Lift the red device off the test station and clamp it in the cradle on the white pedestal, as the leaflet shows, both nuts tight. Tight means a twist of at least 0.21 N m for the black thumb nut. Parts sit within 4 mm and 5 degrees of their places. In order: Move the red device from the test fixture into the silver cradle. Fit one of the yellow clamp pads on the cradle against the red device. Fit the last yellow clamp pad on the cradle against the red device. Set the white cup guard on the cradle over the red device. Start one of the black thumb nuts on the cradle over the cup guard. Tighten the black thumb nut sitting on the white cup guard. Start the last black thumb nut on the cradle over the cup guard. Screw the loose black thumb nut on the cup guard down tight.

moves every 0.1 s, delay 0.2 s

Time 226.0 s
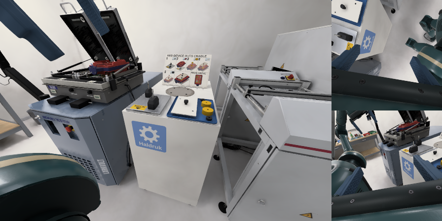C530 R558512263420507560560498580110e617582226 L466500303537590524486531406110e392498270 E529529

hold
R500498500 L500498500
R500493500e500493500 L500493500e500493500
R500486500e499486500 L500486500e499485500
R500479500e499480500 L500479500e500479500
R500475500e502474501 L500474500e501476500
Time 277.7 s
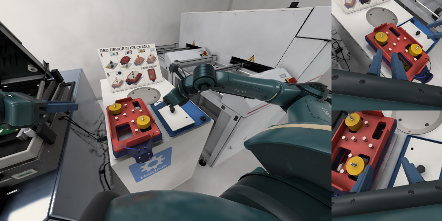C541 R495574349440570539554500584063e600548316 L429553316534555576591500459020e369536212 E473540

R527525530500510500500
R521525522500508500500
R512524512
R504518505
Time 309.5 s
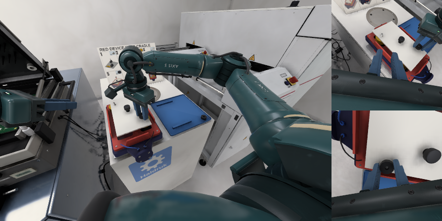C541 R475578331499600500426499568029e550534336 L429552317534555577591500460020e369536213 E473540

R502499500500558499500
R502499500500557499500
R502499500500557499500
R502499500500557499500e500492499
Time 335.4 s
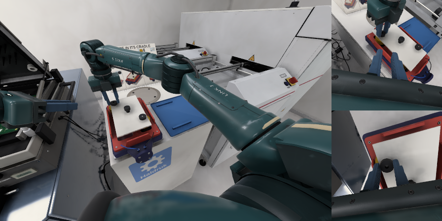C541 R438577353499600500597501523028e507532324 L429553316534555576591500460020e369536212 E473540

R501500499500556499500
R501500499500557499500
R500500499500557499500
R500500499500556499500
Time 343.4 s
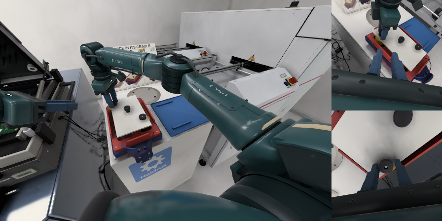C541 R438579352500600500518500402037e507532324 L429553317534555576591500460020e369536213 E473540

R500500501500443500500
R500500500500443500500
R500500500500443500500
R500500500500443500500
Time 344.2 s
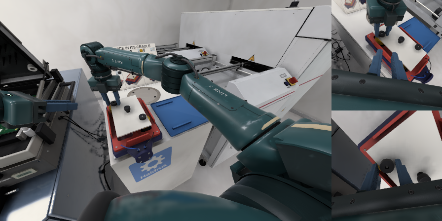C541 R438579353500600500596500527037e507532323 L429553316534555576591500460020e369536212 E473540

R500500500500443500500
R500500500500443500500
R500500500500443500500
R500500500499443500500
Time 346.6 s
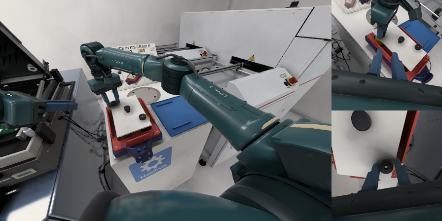C541 R438579353500600500421500439029e507533324 L429553316534555576591500460020e369536212 E473540

R499500499500557500500
R499500499500557500500
R499500499500558500500
R499500499500557500500
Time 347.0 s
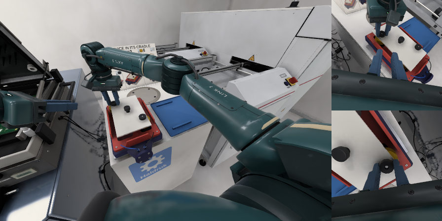C541 R438579353500600500401500517029e507533324 L429553316534555576591500460020e369536212 E473540

R499500499500557500500
R499500499500557500500
R499500499500557500500
R499500499500557499500
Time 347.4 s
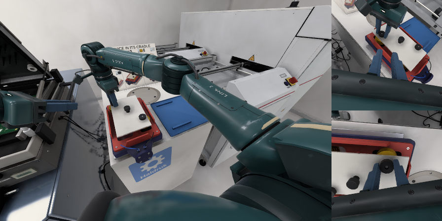C541 R438579353500600500438500578029e507533324 L429553316534555576591500460020e369536212 E473540

R499500499500558499500
R499500499500557500500
R499500499500557500500
R499500499501557500500
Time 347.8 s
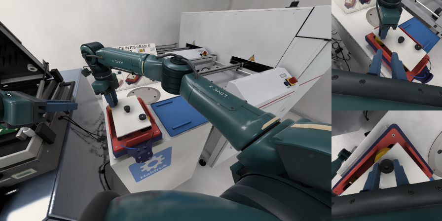C541 R438579353500600500526500596029e507533324 L429553316534555576591500460020e369536212 E473540

R499499499501557500500
R499499499501557500500
R499499499501557499500
R499499499501557499500
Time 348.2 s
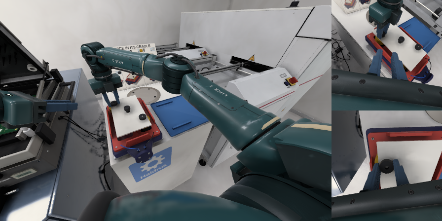C541 R438579353499600500589501545029e507532324 L429553316534555576591500460020e369536212 E473540

R499499499500557499500
R499499499500557499500
R499499499501557499500
R499499499501557499500
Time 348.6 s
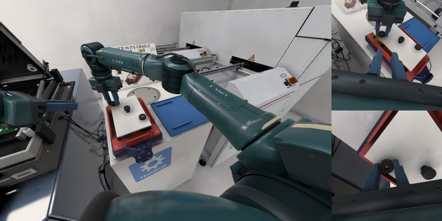C541 R438579353499600500593500464029e507532324 L429553316534555576591500460020e369536212 E473540

R499499499500557500500
R499499499500557500500
R499499499500557500500
R499499499500554500500
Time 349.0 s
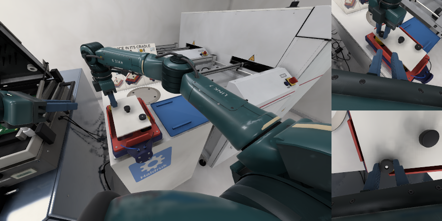C541 R438579353500600500537500407029e507532323 L429553316534555576591500460020e369536212 E473540

R499499499500534500500
R499499499500513500500
hold
hold
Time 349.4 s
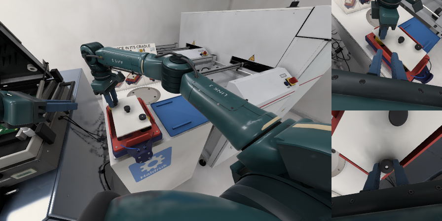C541 R438579353500600500486500401029e507532323 L429553316534555576591500460020e369536212 E473540

R500499499500476500510
R500499499500453500508
R500499500500443500500
R500500500500443500500
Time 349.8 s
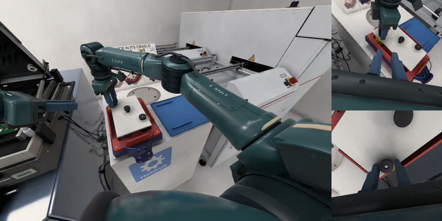C541 R438579352500600500508500400037e507532324 L429553316534555576591500460020e369536212 E473540

R500501500500443500500
R500501500500443500500
R500500501499443500500
R500500501499443500500
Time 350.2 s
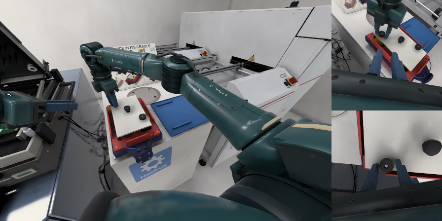C541 R438579352500600500585500447037e507532324 L429553316534555576591500460020e369536212 E473540

R500500500500443500500
R500500499500443500500
R500499500500443500500
R500500500500442501500
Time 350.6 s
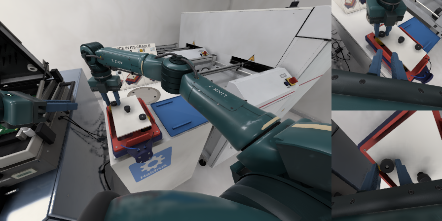C541 R438579352500600500599500517037e507532323 L429553316534555576591500460020e369536212 E473540

R500500500500443501500
R500500500500443500500
R500500500500443500500
R500500500499443500500
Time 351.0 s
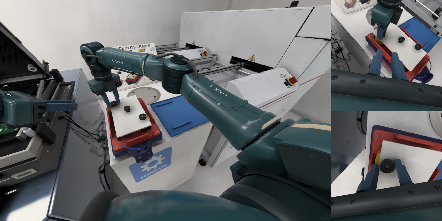C541 R438579352500600501545500590037e507532324 L429553316534555576591500460020e369536212 E473540

R500500501499443500500
R500500500500443500500
R500500500500443500500
R500500500500443500500
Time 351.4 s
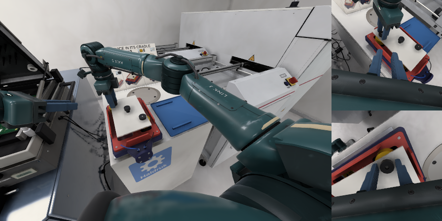C541 R438579352500600500464500593037e507533324 L429553316534555576591500460020e369536212 E473540

R500500500500443500500
R500500500500443500500
R500500500499442500500
R500500500499442500500
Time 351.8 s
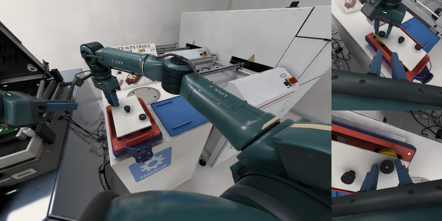C541 R438579352500600501407500536037e507533324 L429553316534555576591500460020e369536212 E473540

R500500500500443500500
R500500500500443500500
R500500500500443500500
R500500500500447500500
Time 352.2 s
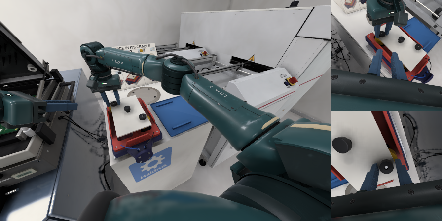C541 R438579353500600500411500455037e507533324 L429553316534555576591500460020e369536212 E473540

R500500500500466500500
hold
hold
R500500500500500500500
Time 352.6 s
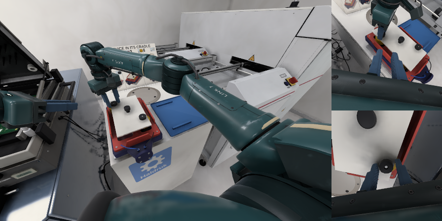C541 R438579353500600500444500417037e507533324 L429553316534555576591500460020e369536212 E473540

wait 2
R500500500500523500463
R500500500500546500500
R500500500500557500500
R499500499500557500500
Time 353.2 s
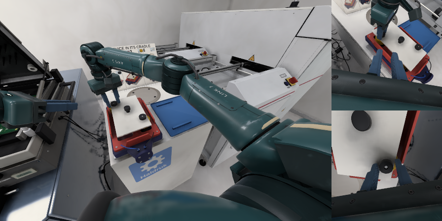C541 R438579353500600500421500439029e507533324 L429553316534555576591500460020e369536212 E473540

R499500499500557500500
R499500499500557500500
R499500499500558500500
R499500499500557500500
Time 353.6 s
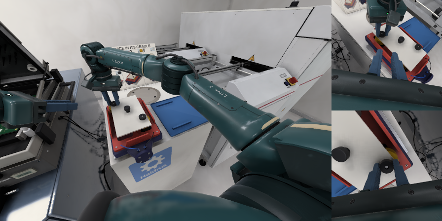C541 R438579353500600500401500517028e507533324 L429553316534555576591500460020e369536212 E473540

R499499499501557500500
R499499499501557500500
R499499499500557500500
R499499499500557500500
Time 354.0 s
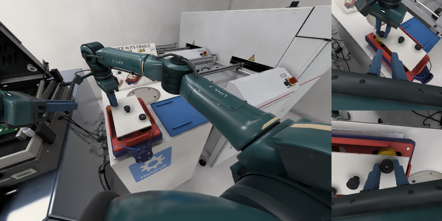C541 R438579353500600500447500584028e507533324 L429553316534555576591500460020e369536212 E473540

R499499499501557500500
R499499499501557500500
R499499499501557500500
R499499499501557500500
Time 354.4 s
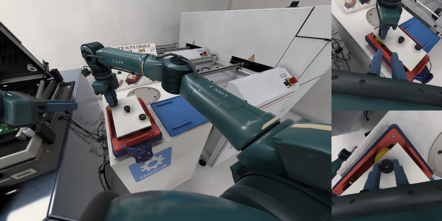C541 R438579353500600500526500596028e507533324 L429553316534555576591500460020e369536212 E473540

R499499499501557499500
R499499499501557499500
R499499499501557499500
R499499499500557499500
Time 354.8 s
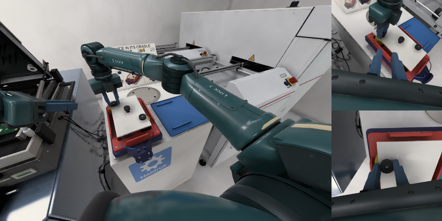C541 R438579353500600500589500545028e507532324 L429553316534555576591500460020e369536212 E473540

R499499499500557500500
R499499499501557499500
R499499499500557499500
R499499499500557500500
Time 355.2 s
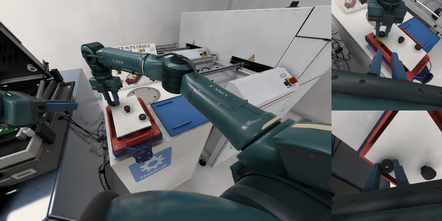C541 R438579353500600500594500465028e507532324 L429553316534555576591500460020e369536212 E473540

R499499499500557500500
R499499499500557500500
R499499499500557500500
R499499499500554500500
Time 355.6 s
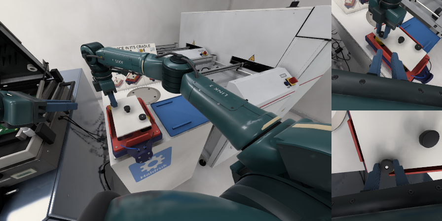C541 R438579353500600500537500407028e507532324 L429553316534555576591500460020e369536212 E473540

R499499499500534500500
R499499499500513500500
hold
hold
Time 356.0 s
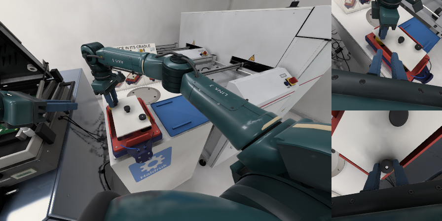C541 R438579353500600500487500401028e507532324 L429553316534555576591500460020e369536212 E473540

R499499499500478500510
R499499499500457500509
R499499499500446500500
R500500500500446500500
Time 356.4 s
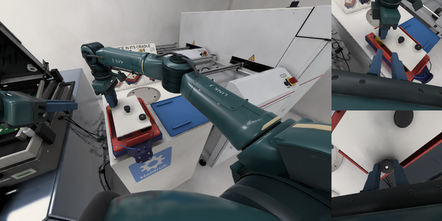C541 R438579352500600500516500401037e507532323 L429553316534555576591500460020e369536212 E473540

R501500500500446500500
R500500500500447500500
R500500500500447500500
R500500500500447500500
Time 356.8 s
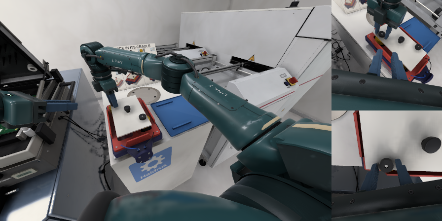C541 R438579352500600500581500441037e507532323 L429553316534555576591500460020e369536212 E473540

R500500501500447500500
R500500501500447500500
R500500500500447500500
R500500500499447500500
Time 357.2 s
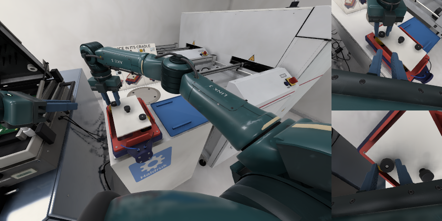C541 R438579353500600500599500514037e507532323 L429553316534555576591500460020e369536212 E473540

R500500500499447500500
R500500500500447501500
R500500500500447501500
R500500500500447500500
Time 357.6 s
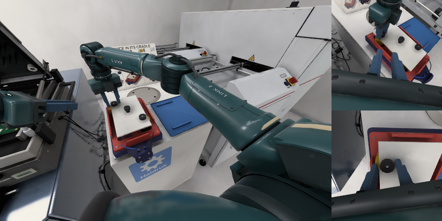C541 R438579353500600500561500579037e507532324 L429553316534555576591500460020e369536212 E473540

R500500500500446500500
R500500500499447500500
R500500500499447500500
R500500500500447500500
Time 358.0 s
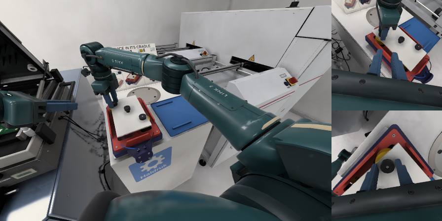C541 R438579353500600500488500599037e507533324 L429553316534555576591500460020e369536212 E473540

R500500500500446500500
R500500500500447500500
R500500500500447500500
R500500500500447500500
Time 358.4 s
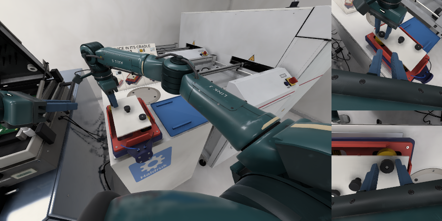C541 R438579352500600500422500562037e507533324 L429553316534555576591500460020e369536212 E473540

R500500500499447500500
R500500500499450500500
R500500500500468500500
R500500500500488500500
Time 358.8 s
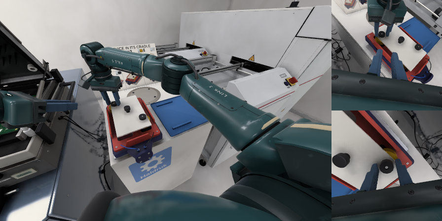C541 R438579352500600500400500491037e507533324 L429553316534555576591500460020e369536212 E473540

hold
hold
R500500500500521500463
R500500500500542500500
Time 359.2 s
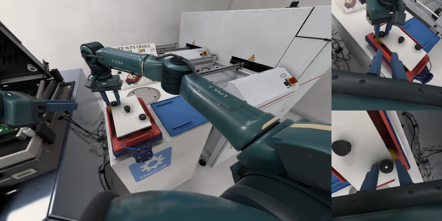C541 R438579353500600500402500481037e507533324 L429553316534555576591500460020e369536212 E473540

R500500500501551500500
R499500500501551500500
R499500500500552500500
R500500500500552500500
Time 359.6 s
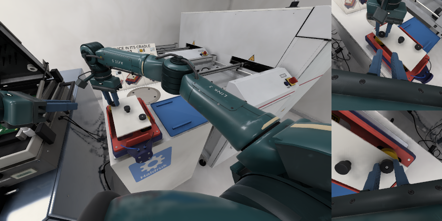C541 R438579353500600500411500545028e507533324 L429553316534555576591500460020e369536212 E473540

R500499500500552500500
R500499500501551500500
R500499499501551500500
R500499499501552500500
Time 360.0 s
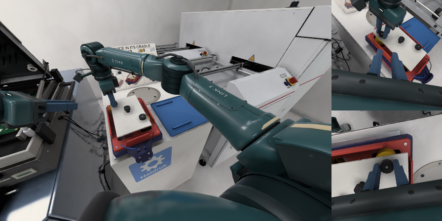C541 R438579353500600500466500594028e507533324 L429553316534555576591500460020e369536212 E473540

R500499499501552500500
R500499499501552499500
R500499499501551499500
R500499499501551499500
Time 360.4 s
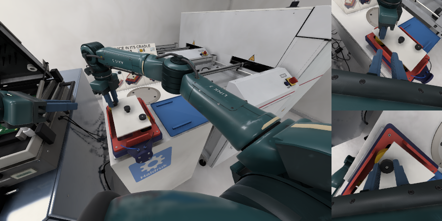C541 R438579353499600500531500595028e507533324 L429553316534555576591500460020e369536212 E473540

R500499499501552500500
R500499499501552499500
R500499498500552499500
R500499498500551499500
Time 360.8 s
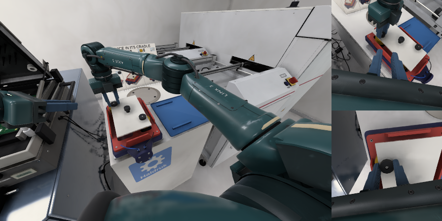C541 R438579353499600500592500540028e507532324 L429553316534555576591500460020e369536212 E473540

R499499498500548499500
R499499498500545499500
R499499498500541499500
R499499498500537500500
